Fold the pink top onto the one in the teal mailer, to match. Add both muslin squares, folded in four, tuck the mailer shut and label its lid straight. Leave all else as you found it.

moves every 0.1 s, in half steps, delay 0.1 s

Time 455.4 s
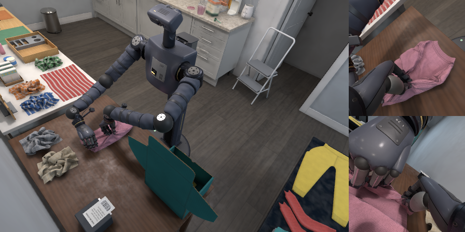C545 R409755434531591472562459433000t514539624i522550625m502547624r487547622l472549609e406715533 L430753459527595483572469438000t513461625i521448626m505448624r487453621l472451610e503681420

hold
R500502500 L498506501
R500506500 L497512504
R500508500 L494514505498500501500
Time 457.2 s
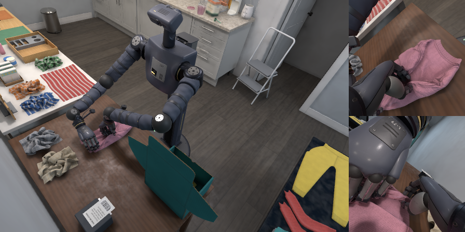C545 R409757434530591473562460433029t515525625i521570626m504569626r487568622l472570610e407716533 L428757461526595483573469439028t515475624i521431625m504431625r487433621l472431609e502683421

R499498503i500499500m500501500 L498498501
R491496509 L494492505503500501500t500499500i500501500m500501500
R483492515 L489488510504500503500
R480488519 L486486512502500504500t500498500i500499500m501500500r500502500l500503500
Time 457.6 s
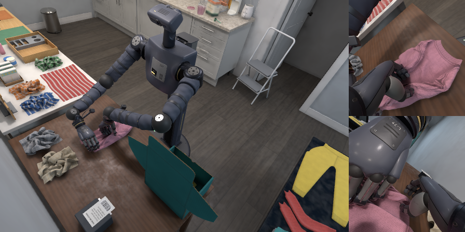C545 R408757435531591473562459433032t515524624i521571625m504571625r487570621l472572609e406716534 L427757461525595484573470439032t515477624i521430625m504430625r488430621l473427610e501683421

R481484521501502502500 L488482511503500505500t500493499i500501500m500501500r500504500l500505500
R480470523507506505500 L496470509506492508500t501489498i500504500m500502500
R480454526512510510500 L504456504509484513500t501490498
R480446528513510512500 L510450502510482515500t500505501i500499500m500499500r500496500l500496500
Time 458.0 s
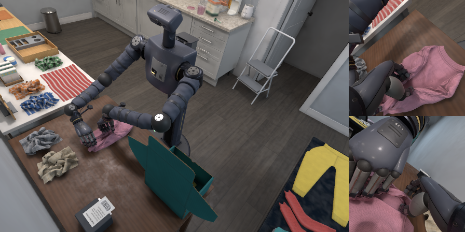C545 R403752440527593475561463430032t515523624i521570625m504571625r487570621l472572609e401715541 L425751464521597488577476441022t516469623i521432625m504432625r488434621l472432610e504682420

R482448531514512511500e463478539 L512450501512482514500e542482477
R489458548513516509500 L521462501508482512500
R496470567513520507500 L531474500506480508500
R503476577513522504500 L537480502506478508500
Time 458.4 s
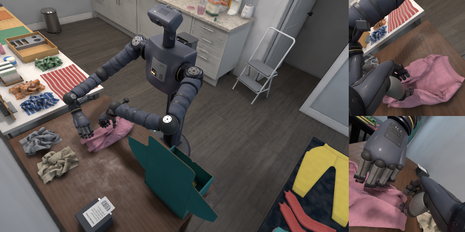C545 R400742449517597482555475421032t515523624i521570625m504571625r487570621l472572609e394712553 L428742464512599497587488451030t515475624i521430625m504430625r487429621l472428610e514679415

R506476578513522504500 L537480502505478509500
R505476576513522504500 L538480499505480509500
R502476575513522504500 L536480500505480506500
R500478576513522504500 L536480500505480506500
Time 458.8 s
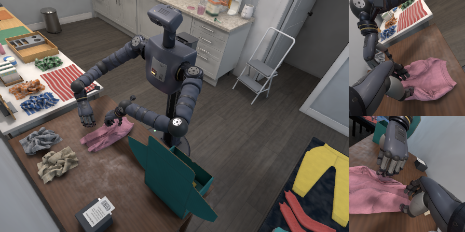C545 R400737467511599489542485410032t515523624i521570625m504571625r487570621l472572609e391710571 L436738464505600502594496466030t515476624i521430625m504430625r487429621l472428610e525679412

R505480576513522504500 L537482502504480507500
R527484571511524504500 L541486502503480505500
R549492565507524501500 L547490503501478502500
R559496564507522501500 L550492502500478500500
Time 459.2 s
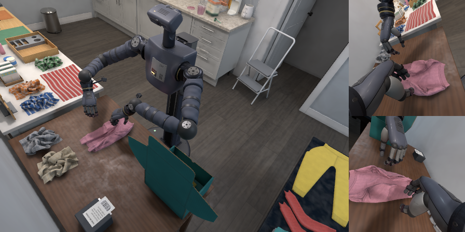C545 R402733481507600495528493404032t515523624i521570625m504571625r487570621l472572609e390706582 L443734465500600505598501478030t515476624i521430625m504430625r487429621l472428610e533680411

R559496564507522501500 L550492502499480498500
R559496564507522501500 L548492503499480498500
R555496560506522499500 L545494504500480500500
R534498537 L528496502500488500500
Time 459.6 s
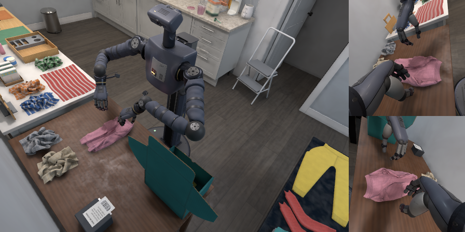C545 R417732497505600499509499400032t515523624i521570625m504571625r487570621l472572609e392703598 L455732465499600505600501497030t515476624i521430625m504430625r487429621l472428610e544681411

R511500512502504499500
hold
hold
hold
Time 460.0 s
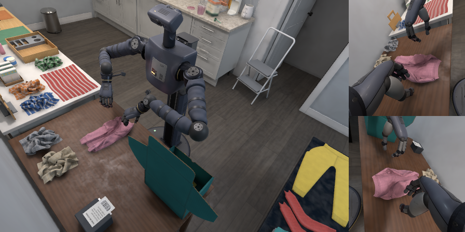C545 R420732500505600500505500400032t515523624i521570625m504571625r487570621l472572609e393702599 L457732465499600505600501500030t515476624i521430625m504430625r487429621l472428610e545681411

hold
R503498501 L503500501
L501500502
L501500502
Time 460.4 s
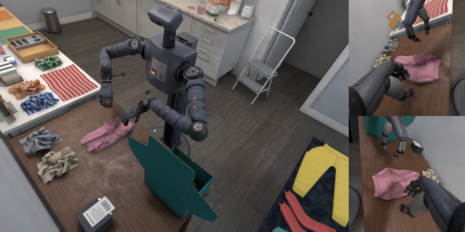C545 R420732500505600500505500400032t515523624i521570625m504571625r487570621l472572609e393702599 L458732465499600505600501500030t515476624i521430625m504430625r487429621l472428610e545681411

hold
hold
R513520500498494501500t500493500i500507500m500507500r500507500l500507500 L499518512500504500500t500508500i500493500m500493500r500493500l500493500e494508501
R525540501498486501500 L497538524501510502500e488518504
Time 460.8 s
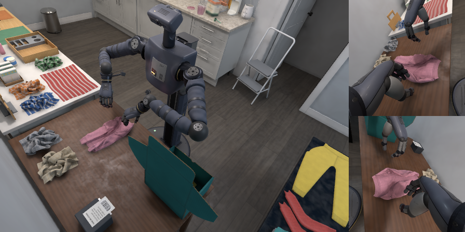C545 R420732500505600500505500400032t515523624i521571625m504571625r487571621l472573609e393702599 L458732466499600505600501500031t515476624i521430625m504430625r487429621l472427610e545681411

R530548503497482499500 L497546530501512502500m500494500
R530546501497482499500 L497546529501512502500
R530544501496484500500 L497546529502512504500
R528544502496484500500 L497546529500512504500
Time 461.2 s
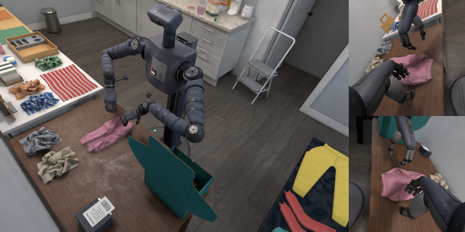C545 R427744500506600498519497402046t515517624i521577625m504577625r487577621l472579609e396707600 L457743473498600506599502490045t515483624i521423625m504423625r487422621l472421610e542688413

R523540502497486499500 L497540524499512503500
R515534499497490499500 L497534517501510502500
R513532498497490499500 L496530511501508502500
R513530498497492499500 L496530511501508502500
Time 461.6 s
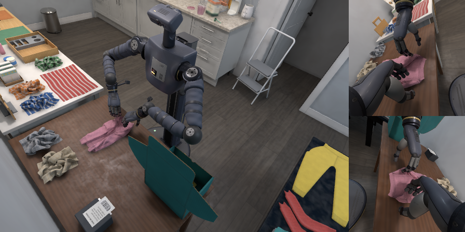C545 R431751500506600497527495404046t515517624i521577625m504577625r487577621l472579609e398709601 L456751477497600506598504483045t515483624i521423625m504423625r487422621l472421610e540692414

R508528498500494500500 L499528507501506502500
R501528502500498500500 L502528504
R500526500 L500528500
R500524500 L500524500e497508504
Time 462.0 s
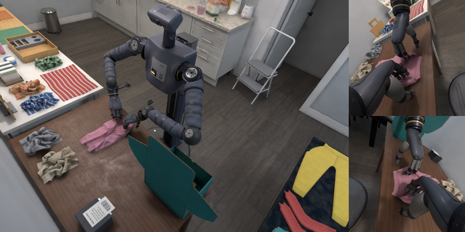C545 R432758500506600496531495405046t515517624i521577625m504577625r487577621l472579609e400711601 L456758478496600507598505479045t515483624i521423625m504423625r487422621l472421610e540697416

R500514500 L500514500
hold
L500500500
hold
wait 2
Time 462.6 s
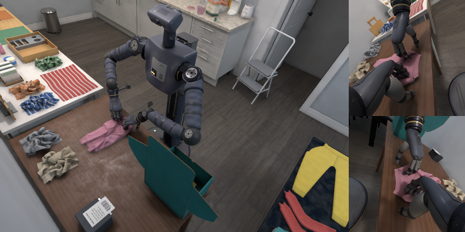C545 R432760500506600496531494405046t515517624i521577625m504578625r487577621l472579609e400712601 L456760478496600507598505479045t515483624i521423625m504423625r487422621l472421610e540697416

L499500498
R497502499 L496500497
Rm500499500
hold
R500500500
hold
R500502500
L501504502
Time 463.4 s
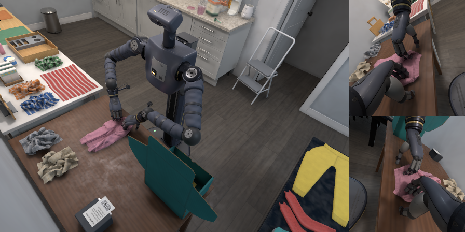C545 R432760500506600496531494405046t515516624i521577625m504577625r487577621l472579609e400712601 L455760477496600507598505479045t515483624i521423625m504423625r487422621l472421610e540697416

R500504500 L501508502
Rm500500501 L500510500
R500506500 L500512500
hold
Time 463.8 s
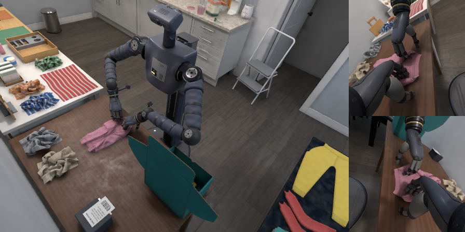C545 R432760500506600496531494405046t515516624i521577625m504577625r487577621l472579609e400712601 L455760478496600507598505479046t515484624i521423625m504423625r487422621l472421610e540697416

Rr500501501 L501510497
hold
Rm499501500
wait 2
Rt500505500i500495500m500495500r500494500l500495500 L500508500t500495500i500504500m500505500r500505500l500503499
R500504500
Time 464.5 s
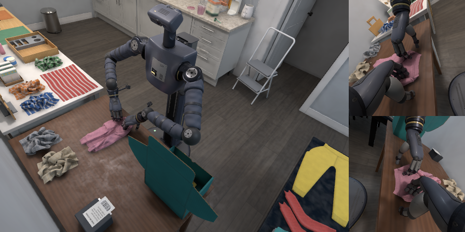C545 R432760500506600496531494405045t515516624i521576625m503576625r487577622l472578609e400712601 L455760478497600506598504479045t515483624i521424625m504424625r487423621l472422609e539697416

Ri500495500r500494499l500495500 Li500504500m500505500l500504500
Rt500505500i500495500m500495500r500494499l500495500 L497508499i500504500m500505500r500504500l500506500
R500504500t500504500i500495500m500495500r500494500l501495500 Li500504500m500505500r500504500l500506500
Rt500504500i500495500l501495500 Lt500499500i500504500m500505500r500504500l500505500
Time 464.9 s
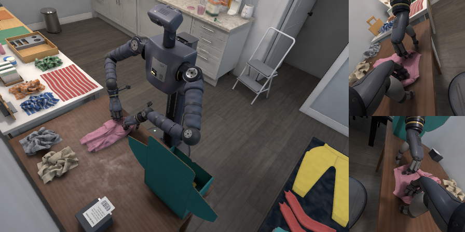C545 R432760499506600496531494405033t515522624i521569626m504571625r487569621l472571609e400712601 L455760478497600507598504479039t515483624i521429625m504430625r487429621l472429609e539697416

Rt500505500i500494500m500495500r500495500l500495500 Li500504500m500505500r500504500l500505500
Rt500505500i500494500m500495500r500495500l500495500 L499506498i500504500m500505500r500504500l500505500
Rt500505500i500494500r500495500l500495500 Li500504500m500505500r500504500l500505500
Rt500505500i500494500m500495500r500495500l500495500 Li500504500m500505500r500504500l500505500
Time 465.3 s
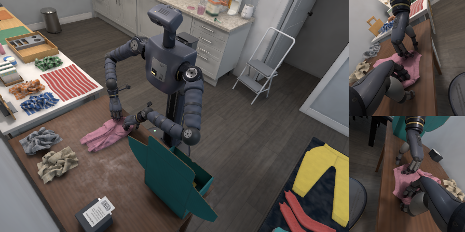C545 R432760499506600496531494405023t515527625i521562626m504567625r487563622l472565609e400712601 L455760478497600507598505479035t515484624i521434625m504434626r487434621l472434609e539697416

Rt500505500i500494500m500495500r500495500l500495500 Li500504500m500506500r500504500l500505500
Rt500505500i500494500m500495500r500495500l500495500 Li500504500m500506499r500504500l500505500
Rt500505500i500494500m501500500r500495500l500494500 Li500504500m500504499r500504500l500505500
Rt500505500i500494500r500494500l500494500 Li500504500m500500499r500504500l500505500
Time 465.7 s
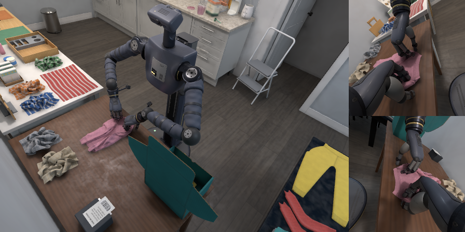C545 R432760499506600496531494405012t515533625i521555626m504565626r487557622l472558609e400712601 L455760478496600507598505479030t515484624i521439625m504438626r487439621l472441609e539697416

R498506501t500505500i500493499m500501500r500494500l500494500 Li500504500r500504500l500505500
Rt500505500i500493498r500494500l500494500 Li500504500r500505500l501505500
R501506502t500506499r500494499l500494500 Li500505500r500505500l501505500
Rt500507499 Li500505500r500505500l500505500
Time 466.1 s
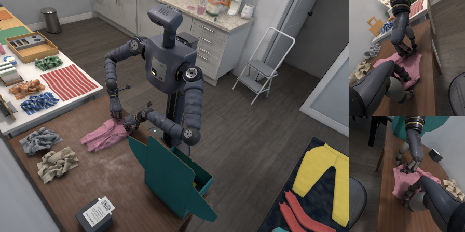C545 R432760499506600496531494405007t515537625i521551626m504566625r487550622l472551610e400712601 L455760478496600507598505479027t515483624i521443625m504437625r487444622l473447609e539697416

Li500505500r500505500l500504500
R498506501i499499500r500501500l501501500 L502506499i500506500m500499500r500505500
Rt502519493i499490496m500496499r500504500l501505500 Li500506499r500505500
Rt504533483i498481491m501491497 Li500506498r500505500
